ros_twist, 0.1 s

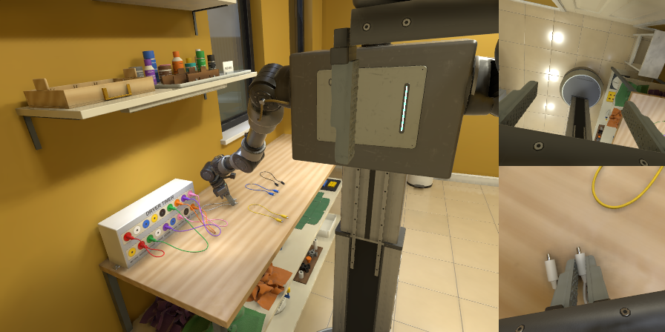R -211 -662 15, -30 31 -90, 73 68 -1, 12. L 574 128 642, 0 0 -100, 0 -100 0, 110. Base. Camera 792 119 717, -77 -51 -38, -52 85 -8

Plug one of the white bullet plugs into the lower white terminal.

right_twist: {linear: {x: 0.000, y: 0.000, z: 0.000}, angular: {x: 0.00, y: 0.00, z: 0.00}}
right_gripper: {position: 0.000}
left_twist: {linear: {x: 0.000, y: 0.000, z: 0.000}, angular: {x: 0.00, y: 0.00, z: 0.00}}
left_gripper: {position: 0.110}
cmd_vel: {linear: {x: 0.000, y: 0.000}, angular: {z: 0.00}}
